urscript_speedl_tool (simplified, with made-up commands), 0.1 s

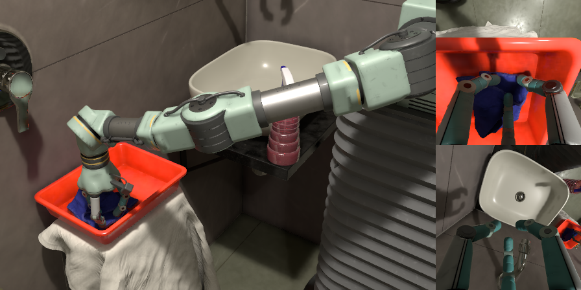R 156 315 1467, 0 100 0, -61 0 -79, 30, tips 0 -23 147, 20 12 147, -20 12 147. L -271 764 893, 0 100 0, -10 0 -100, 34, tips 0 25 147, 22 -12 146, -22 -13 146. Camera 1482, 0 54 84, 100 1 0

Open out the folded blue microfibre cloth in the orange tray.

right: speedl(in_tool([0.000, 0.000, 0.000, 0.00, 0.00, 0.00]), a=5)
right: rq_move(200)
right: set_thumb([0.000, 0.000, 0.000])
right: set_index([0.000, 0.000, 0.000])
right: set_middle([0.000, 0.000, 0.000])
left: speedl(in_tool([0.001, 0.000, 0.012, 0.00, 0.00, 0.00]), a=5)
left: rq_move(193)
left: set_thumb([0.000, 0.000, 0.000])
left: set_index([0.000, 0.000, 0.000])
left: set_middle([0.000, 0.000, 0.000])
